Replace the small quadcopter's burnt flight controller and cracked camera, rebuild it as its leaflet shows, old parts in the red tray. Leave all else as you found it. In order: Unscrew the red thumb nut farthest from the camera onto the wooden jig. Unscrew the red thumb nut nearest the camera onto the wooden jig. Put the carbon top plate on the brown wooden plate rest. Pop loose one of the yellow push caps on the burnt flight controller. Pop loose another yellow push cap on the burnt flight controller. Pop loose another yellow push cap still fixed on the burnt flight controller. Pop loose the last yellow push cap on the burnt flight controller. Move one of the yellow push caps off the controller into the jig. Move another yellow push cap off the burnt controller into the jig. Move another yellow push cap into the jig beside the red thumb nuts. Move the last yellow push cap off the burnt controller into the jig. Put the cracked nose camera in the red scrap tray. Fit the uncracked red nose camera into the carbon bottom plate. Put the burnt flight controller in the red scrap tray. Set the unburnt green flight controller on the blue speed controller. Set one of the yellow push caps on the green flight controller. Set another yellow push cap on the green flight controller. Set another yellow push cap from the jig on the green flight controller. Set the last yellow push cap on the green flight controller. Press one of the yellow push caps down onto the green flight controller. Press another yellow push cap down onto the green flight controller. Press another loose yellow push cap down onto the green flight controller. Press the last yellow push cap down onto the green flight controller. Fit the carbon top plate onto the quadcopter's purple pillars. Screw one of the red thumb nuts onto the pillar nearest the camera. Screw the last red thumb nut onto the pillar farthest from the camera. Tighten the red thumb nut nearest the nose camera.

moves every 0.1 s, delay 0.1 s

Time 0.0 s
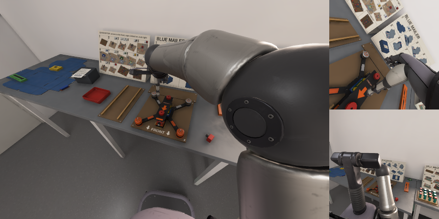C549 R495583351500600500514500599080t513490603i518589604m503590605r489590602e526522262 E509548

hold
R500498500
R500494500e500495500
R500488499e500488500
R500481499e500481500
R499475499e500476500
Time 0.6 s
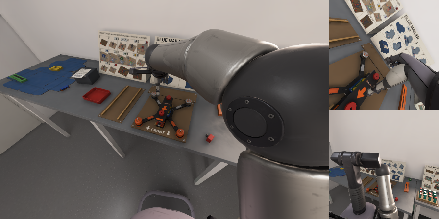C549 R495583351500600500514500599080t513490603i518589604m503590605r489590602e526522262 E509548

R499469500e501473500
R499466500e501471499
R500467500e501471499
R500469499e500471499
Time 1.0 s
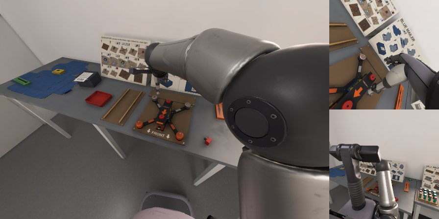C549 R495582351500600500514500599080t513490603i518589604m503590605r489590602e526522262 E509548

R500470499e500471500
R500470499e500471500
R499471500e500471500
R499470500e500471500
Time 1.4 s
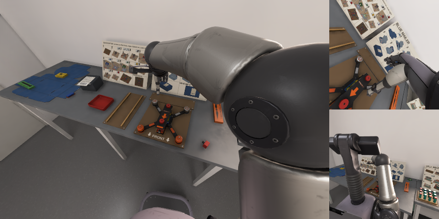C549 R495581351500600500514500599080t513490603i518589604m503590605r489590602e526521261 E509548

R499471500e500471500
R500471499e500471500
R500471499e500471500
R500470499e500471500
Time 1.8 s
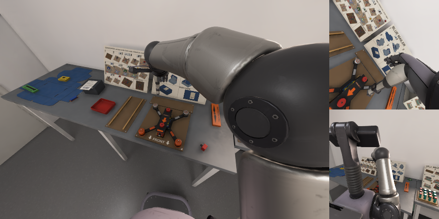C549 R495581351500600500514500599080t513490603i518589604m503590605r489590602e526522262 E509548

R500472499e500471500
R500471500e500471500
R500471500e500471500
R499470500e500471500
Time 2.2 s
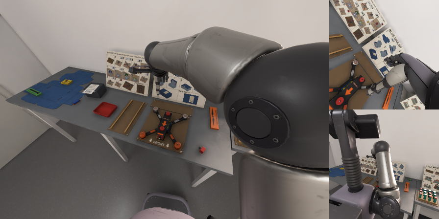C549 R495581350500600500514500599080t513490603i518589604m503590605r489590602e526521261 E509548

R499471499e500471500
R499471499e500471500
R500473499e500471500
R500476500e499472501
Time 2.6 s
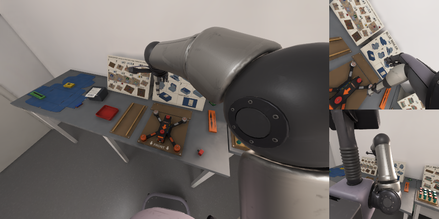C549 R495581351500600500514500599080t513490603i518589604m503590605r489590602e526522262 E509548

R500482500e499478501
hold
hold
hold
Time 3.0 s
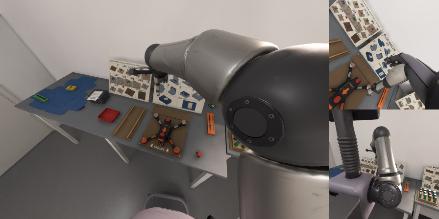C549 R495583351500600500514500599080t513490603i518589604m503590605r489590602e526522262 E509548

hold
hold
B501505499
B503513497
B505523495
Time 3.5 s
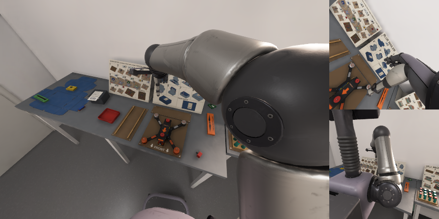C549 R495583351500600500514500599080t513490603i518589604m503590605r489590602e525522262 E509548

B506533493
B508542491
B510549489
B512555488
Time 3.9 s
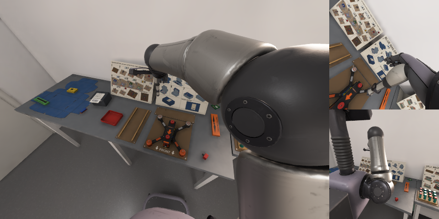C549 R495583351500600500514500599080t513490603i518589604m503590605r489590602e525522262 E509548

B513561486
B514565485
B514568485
B514569485
